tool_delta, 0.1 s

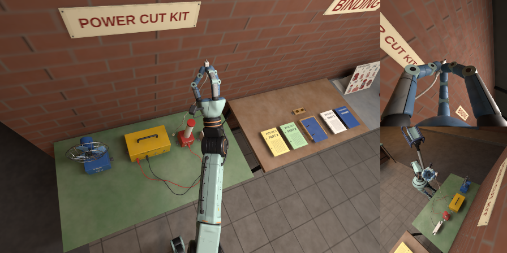R 130 431 437, -21 -59 78, 92 -40 -6, 5, tips 0 -14 145, 5 0 141, -11 7 145. Base. Camera 1256, 15 87 47, 99 -17 0

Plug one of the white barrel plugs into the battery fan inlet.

R500500500500500500497t498521488i496497497m521477480 B488502500
